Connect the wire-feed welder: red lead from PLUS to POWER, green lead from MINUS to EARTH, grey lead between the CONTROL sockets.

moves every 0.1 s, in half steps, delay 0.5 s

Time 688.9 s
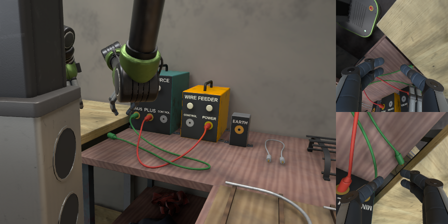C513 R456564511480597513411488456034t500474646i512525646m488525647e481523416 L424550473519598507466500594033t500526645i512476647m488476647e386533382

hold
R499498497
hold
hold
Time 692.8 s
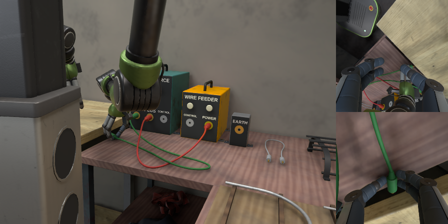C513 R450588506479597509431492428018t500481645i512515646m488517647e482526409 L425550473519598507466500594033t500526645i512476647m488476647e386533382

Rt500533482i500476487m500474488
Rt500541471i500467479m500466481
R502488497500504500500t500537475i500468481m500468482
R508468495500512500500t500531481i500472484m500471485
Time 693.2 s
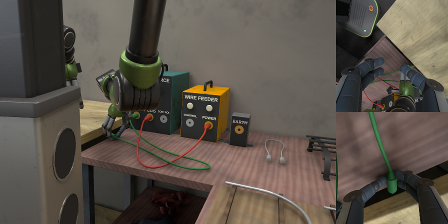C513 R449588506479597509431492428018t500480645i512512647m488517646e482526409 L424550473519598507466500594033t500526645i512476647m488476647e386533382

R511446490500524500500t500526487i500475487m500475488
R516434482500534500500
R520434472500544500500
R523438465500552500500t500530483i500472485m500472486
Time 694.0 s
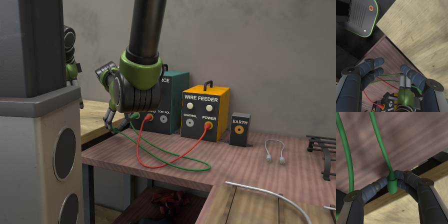C513 R452580505480597512421491440012t500484643i512511646m488515646e483526408 L425550473519598507466500594033t500526645i512476647m488476647e386533382

R571454448500554500500t500536476
R596462450502544501500
R616472453503534499500
R625482456500526500500
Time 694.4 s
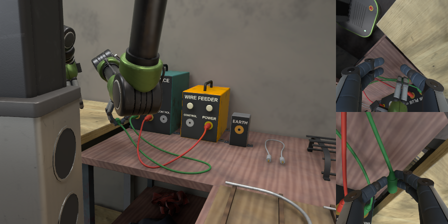C513 R456570498485597519405491470012t500484643i512511646m488515646e483528405 L425550473519598507466500594033t500526645i512476647m488476647e386533382

R628486463498520499500
R629490469498518499500t500534478i500468480m500467481
R629494473498516499500t500531482i500470483m500470484
R630496479498516499500t500527486i500473486m500473487
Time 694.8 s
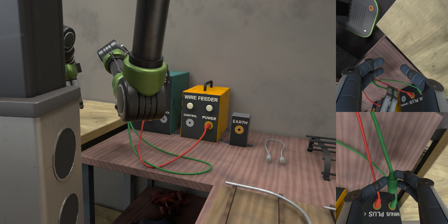C513 R469562489491597524400491500012t500485642i512511646m488515645e486529400 L424550473519598507466500594033t500526645i512476647m488476647e387533382

R632500482498514499500t500531482i500470483m500470484
R633502488498512499500t500535478i500467480m500467481
R633504492499510497500t500536477i500466479m500465480
R632504494499510497500
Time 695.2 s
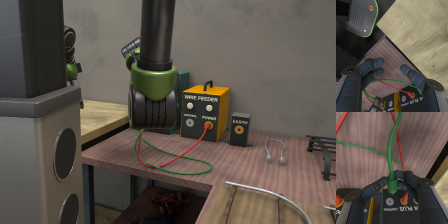C513 R492560483494597524401491513012t500484642i512512646m488515645e493532392 L425550473519598507466500594033t500526645i512476647m488476647e387533382

R632504494501510498500
R632504494501510498500
R632504494501510498500
R632504494499510497500
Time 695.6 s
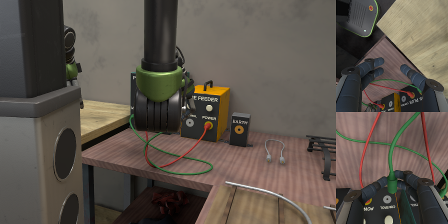C513 R515560480495597523403490521012t500484643i512512646m488515646e496532389 L425550473519598507466500594033t500526645i512476647m488476647e387533382

R629508499501510498500
R622518506501508498500
R601532517501506498500
R571544526
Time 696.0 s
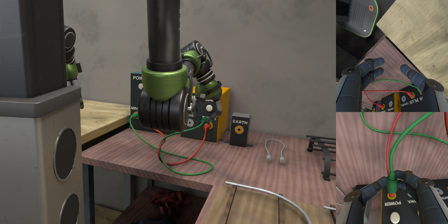C513 R538561479497597524404490527012t500484643i512512646m488515646e500532391 L425550473519598507466500594033t500526645i512476647m488476647e387533382

R542548531
R521542530
R510528521
hold
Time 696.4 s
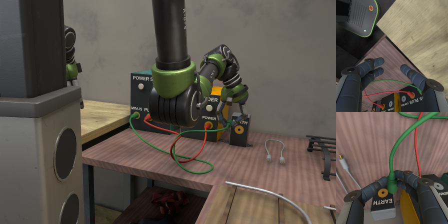C513 R560564479498597524406490532012t500484643i512512646m488515646e506530396 L425550473519598507466500594033t500526645i512476647m488476647e387533382

hold
hold
hold
Rt500536478i500465478m500465479
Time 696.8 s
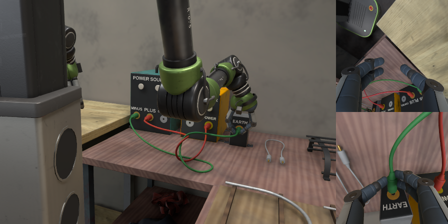C513 R568572485499597524406491533012t500484643i512512646m488515646e511528402 L425550473519598507466500594033t500526645i512476647m488476647e387533382

hold
R497498498
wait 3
R498498499
R500498504500498500500
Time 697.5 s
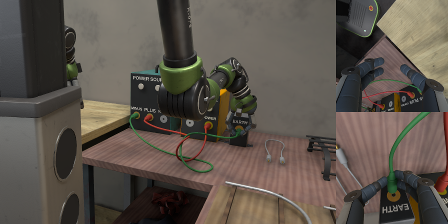C513 R569573486499597524406491533012t500484643i512511646m488515645e511528403 L425550473519598507466500594033t500526645i512476647m488476647e386533382

R500500507501496498500
R502500511503494499500
R502500511
R504498512
R505498510
R505498510
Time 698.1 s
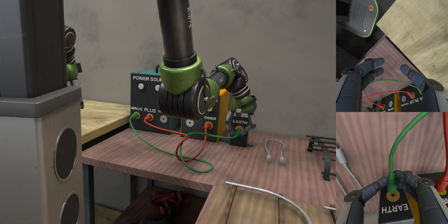C513 R569573486499597524406491533012t500484643i512511646m488515645e511528403 L425550473519598507466500594033t500526645i512476647m488476647e387533382

R502498508
hold
hold
hold
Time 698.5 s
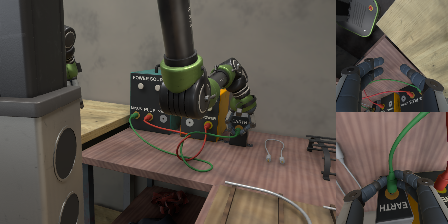C513 R569574488499597525405491531012t500484643i512511646m488515645e512527404 L425550473519598507466500594033t500526645i512476647m488476647e387533382

hold
R504496509t500535479i500465477m500465478
R505496515
R507496519
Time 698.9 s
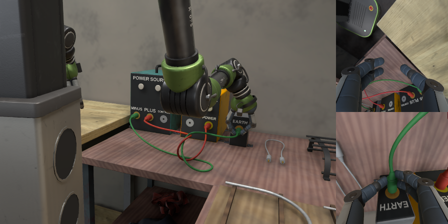C513 R570574489499597525405491531012t500484643i512511646m488515645e513527405 L425550473519598507466500594033t500526645i512476647m488476647e387533382

R507498519
R508498521
R509496527
Rt500537474i500467480m500467481
hold
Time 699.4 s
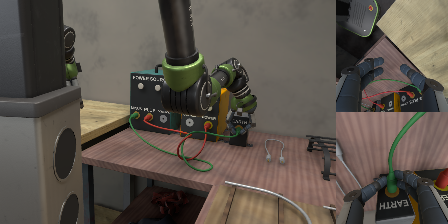C513 R570574490499597524405491531012t500484643i512511646m488515645e513526406 L425550473519598507466500594033t500526645i512476647m488476647e387533382

hold
hold
R501496506
R497496493
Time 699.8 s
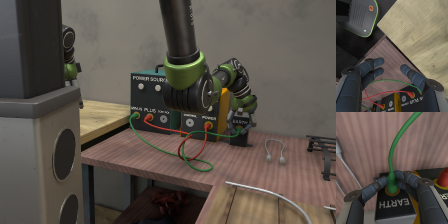C513 R571574492498597524405491531012t500484643i512511646m488515645e514525408 L424549473519598508466499594033t500526645i512476647m488476647e387533383

R495498492
hold
hold
hold
hold
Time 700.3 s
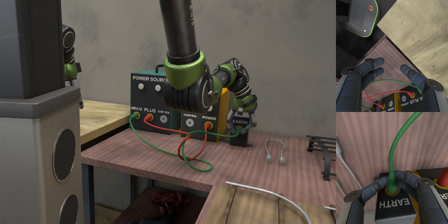C513 R571574491498597524405491531012t500485642i512512646m488515645e514525408 L425549472519598508466499594033t500526645i512476647m488476647e387533382

Rt500529483i500474486m500474487
Rt500511496i500491497m500491497
Rt500499500i500501500m500501500
Rt500498500i500502500m500502500
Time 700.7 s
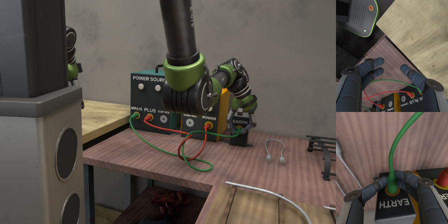C513 R571574491499597525405491531012t500485642i512512646m488515645e513526407 L425550473519598507466500594033t500526645i512476647m488476647e387533383

Rt500498500i500502500m500502500
hold
R498494496
R498478489
R497460482500502500500
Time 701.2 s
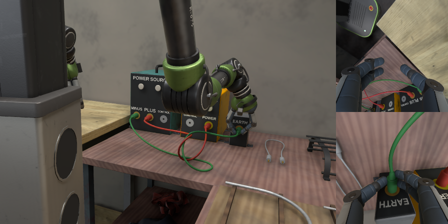C513 R570574491499597525405491531015t500482643i512513646m488516646e513526407 L425550473519598507466500594033t500526645i512476647m488476647e386533382

R502448475500516500500i500502500m500502500
R509446470501534503500t500499501i500506500m500503500
R517460473500552504500t500498502i500506500
R522478476501564506500t500497502i500505500
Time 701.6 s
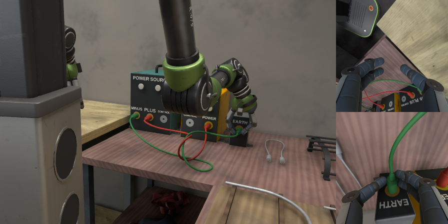C513 R570573491499597525405491530018t500481643i512514646m488518646e513526407 L425550473519598507466500594033t500526645i512476647m488476647e386533382

R523492482501572506500m500501500
R525496483504574505500
R525498483510574504500i500501500
R525498480516572501500
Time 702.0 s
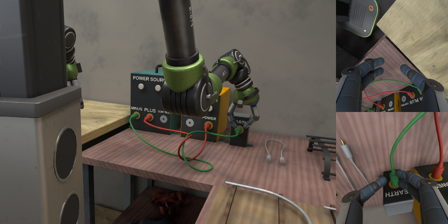C513 R571565487501597525410490542021t500480643i512517646m488519646e513527406 L425550473519598507466500594033t500526645i512476647m488476647e386533382

R525500480523570498500
R525500480528568497500
R523500479533566497500
R523500479536564499500
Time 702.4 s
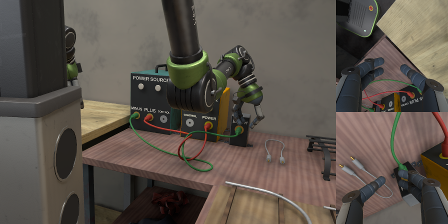C513 R576564484509596525435486575026t500478645i512521646m488521646e516525409 L425550473519598507466500594033t500526645i512476647m488476647e387533382

R522500481538564500500
R522500483537564505500
R521500482535566508500
R520500484535566513500
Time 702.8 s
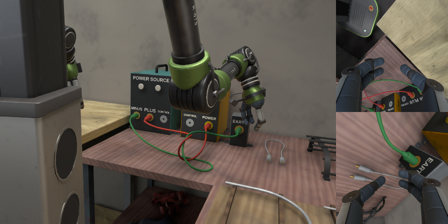C513 R581564481522592532471474592026t500478645i512521646m488521646e517525408 L425550473519598507466500594033t500526645i512476647m488476647e386533382

R520498484534566514500
R519498486531566518500
R519498486528566520500
R520500487525566523500
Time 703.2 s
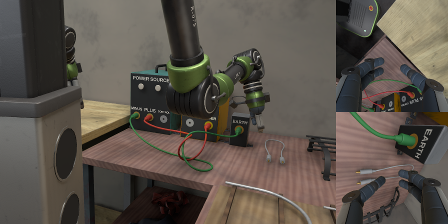C513 R585564478536584541508454588026t500478645i512521646m488521646e516527403 L425550473519598507466500594033t500526645i512476647m488476647e387533382

R520500487523566524500
R520498487519566526500
R519496489518566528500
R522496488514566530500
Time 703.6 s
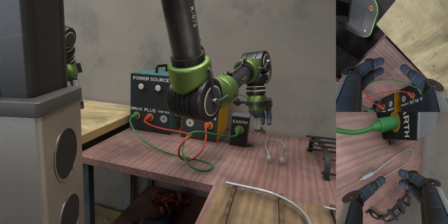C513 R589564475545580541544441567026t500478645i512521646m488521646e517528400 L425550473519598507466500594033t500526645i512476647m488476647e387533382

R522498488510566533500
R523496486506566532500
R523496486500566533500
R526496486497564534500
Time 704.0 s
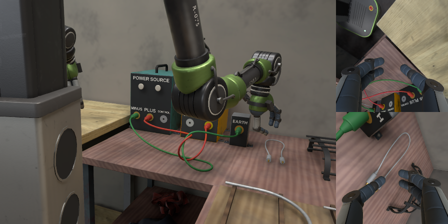C513 R593564473548582532574443535026t500478645i512521646m488521646e520527400 L425550473519598507466500594033t500526645i512476647m488476647e387533382

R525498487492556531500
R522498488489548529500
R515496491487534525500
R512496493486522522500
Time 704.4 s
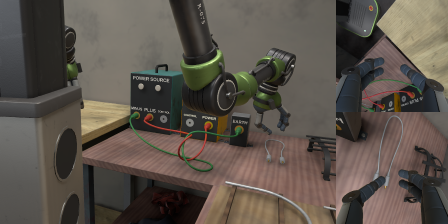C513 R597565471542589519590457498026t500478645i512521646m488521646e525524403 L425550473519598507466500594033t500526645i512476647m488476647e387533382

R506496494489512514500
hold
hold
hold
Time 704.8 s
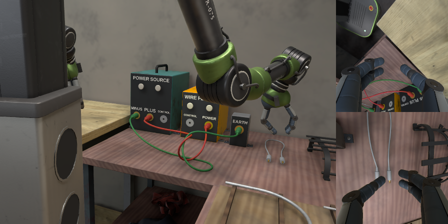C513 R601565469528596502591474469026t500478645i512521646m488521646e534519407 L425550473519598507466500594033t500526645i512476647m488476647e386533382

R498498499505502496500
R498500499507506493500
R498508499503506499500
R502516501495506511500
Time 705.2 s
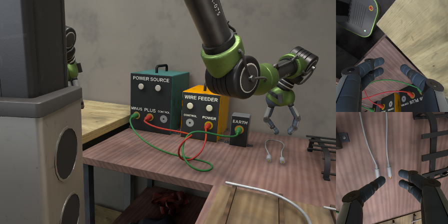C513 R602565468520598495591479463026t500478645i512521646m488521646e540515410 L425550473519598507466500594033t500526645i512476647m488476647e386533382

R504532500486500522500
R506544499481496526500
R504564493483494523500
R504576490488494516500
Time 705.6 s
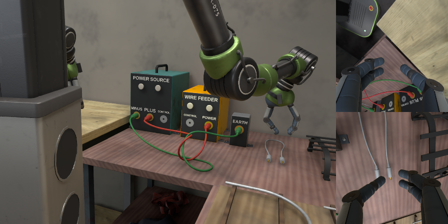C513 R602565468522597496590478461026t500478645i512521646m488521646e539516410 L425550473519598507466500594033t500526645i512476647m488476647e386533382

R501578487494496510500
R500570486
R499554487500498500500
R499538490
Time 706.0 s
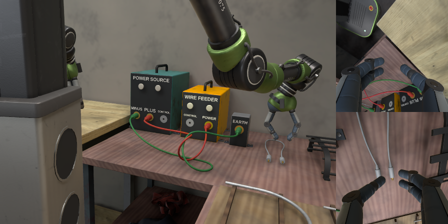C513 R603571468510599489592486463026t500478645i512521646m488521646e544511413 L425550473519598507466500594033t500526645i512476647m488476647e386533382

R499520494
hold
Rt500499501m500501501
hold
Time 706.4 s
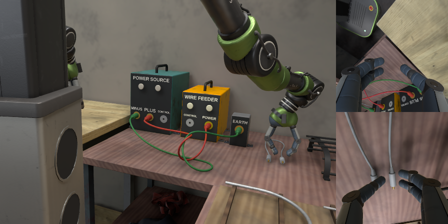C513 R603585466504599485593491465026t500478645i512521646m488521646e551502418 L425550473519598507466500594033t500526645i512476647m488476647e386533382

Rt500498501
hold
R498504499t500497501
R500504500
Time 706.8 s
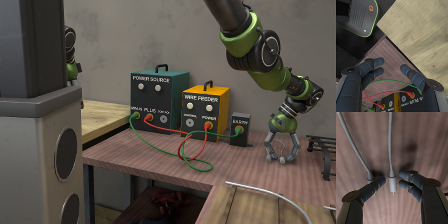C513 R603588466505599485594490466025t500479645i512521646m488521646e553500419 L425550473519598507466500594033t500526645i512476647m488476647e386533382

Rt500497502
hold
Rt500497502
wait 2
Rt500505500i500496500m500494499
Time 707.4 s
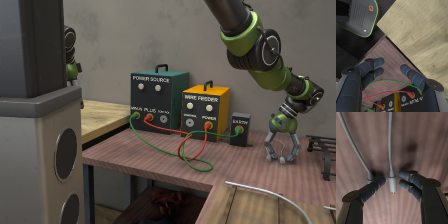C513 R603588466504599485594491466026t500478645i512521646m488522647e554499420 L425550473519598507466500594033t500526645i512476647m488476647e387533382

hold
Rt500505500m500494500
Rt500505500i500496500m500495500
R499504497t500505500i500496500m500496500
Rt500505500i500496500m500495500
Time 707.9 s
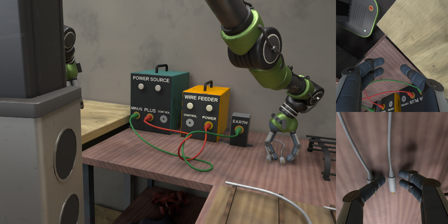C513 R604588466504599485594491466027t500478646i512521646m488522647e554499420 L425550473519598507466500594033t500526645i512476647m488476647e387533382

Rt500505500i500496500m500495500
Rt500499500i500496500m500500499
Ri500496500m500500499
Ri500495500
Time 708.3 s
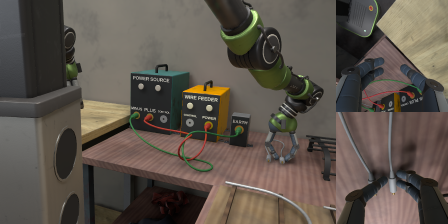C513 R603588466504599485594491466016t500483645i512517646m488515647e554499420 L425550473519598507466500594033t500526645i512476647m488476647e387533382

Rt500505499i500497499m500495499
Rt500518492i500488494m500485494
Rt500529484i500480489m500477489
Rt500530482i500477488m500475488
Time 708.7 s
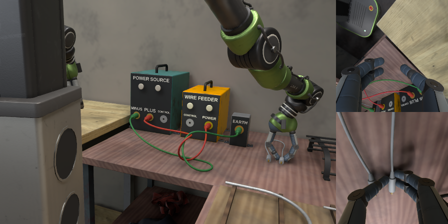C513 R604588466505599485594491466011t500485645i512513646m488514647e554499420 L425550473519598507466500594033t500526645i512476647m488476647e387533382

R497490498502502497500
R494470501507506493500
R492444502513506487500i500477488m500475487
R488420500517506480500
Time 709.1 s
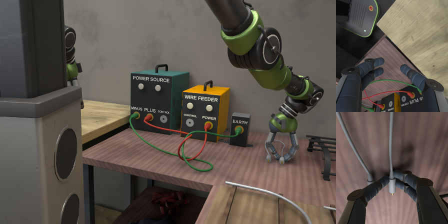C513 R604588466505599485593490466007t500487644i512510646m488513646e554499420 L425550473519598507466500594033t500526645i512476647m488476647e387533382

R483410486522502473500
R478410464526492467500
R473416442526480460500
R469420426525470454500
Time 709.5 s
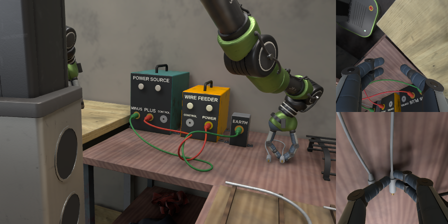C513 R604586467507599487593489464006t500489643i512510646m488513646e551503418 L425550473519598507466500594033t500526645i512476647m488476647e386533382

R466422416522464447500
R461428420516458446500
R457434430507454445500
R452444448497448448500
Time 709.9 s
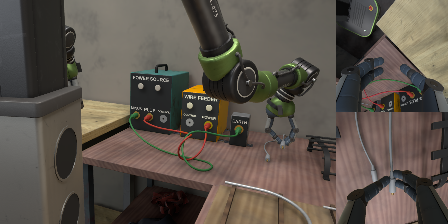C513 R602572464523597501590478463006t500489643i512510646m488513646e538517407 L425550473519598507466500594033t500526645i512476647m488476647e386533382

R452454464490444453500
R450466482482442458500
R451474495478442460500
R449480505473442464500
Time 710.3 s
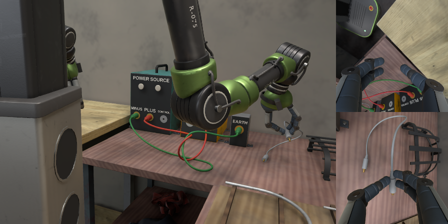C513 R596559452549585520586455479006t500489643i512510646m488513646e519529392 L425550473519598507466500594033t500526645i512476647m488476647e387533382

R449484513469442466500
R448490519467442470500
R448494526466442471500
R447496530465440473500
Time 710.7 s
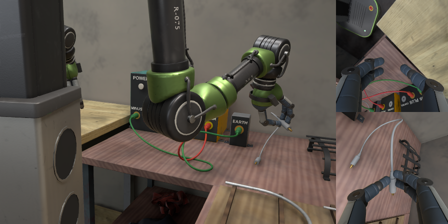C513 R588551447562571534572432510006t500489643i512510646m488513646e504533382 L425550473519598507466500594033t500526645i512476647m488476647e387533383

R447498535465440473500
R444498536466440476500
R443498537465440477500
R439498539464440479500
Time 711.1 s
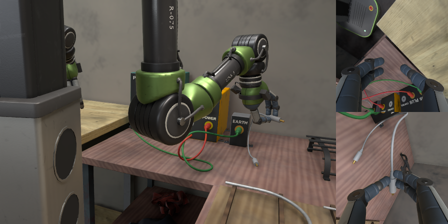C513 R580548450562565544548425545006t500489643i512510646m488513646e498533378 L425550473519598507466500594033t500526645i512476647m488476647e387533383

R438498541464438479500
R436498545464438482500
R435496546465438485500
R431496549465438485500t500523487i500481490m500478489
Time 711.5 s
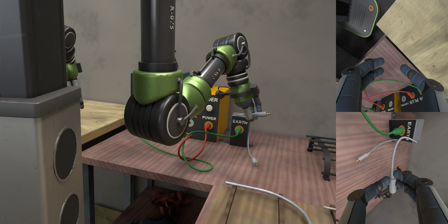C513 R570548456555566551515432572006t500489643i512510646m488513646e496533376 L425550473519598507466500594033t500526645i512476647m488476647e387533383

R427496551464438486500t500519491i500484493m500482492
R423498553464436489500
R421496556463436491500
R420498558465436492500
